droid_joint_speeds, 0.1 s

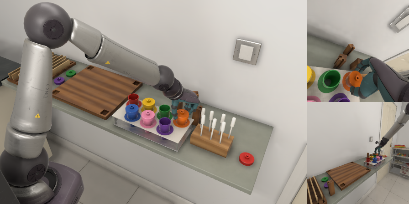R joints 25 28 -23 102 35 18 -29, 468 -354 98, 0 1 -100, 73 -68 -1, 45, tips 15 14 125, 24 74 125, 7 74 125, -10 43 56, -22 42 51. Torso joints 696. Base. Camera -289 -422 762, 76 18 -63, 23 -97 -1

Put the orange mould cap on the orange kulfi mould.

[0.00, 0.00, -0.01, -0.02, -0.01, 0.02, 0.01, 0.56, -0.007, -0.095, 0.010, 0.006, 0.054, 0.008, 0.001, 0.040, 0.010, 0.000, 0.000, 0.000, 0.000, 0.000, 0.000, 0.000, 0.000, 0.000, 0.00]
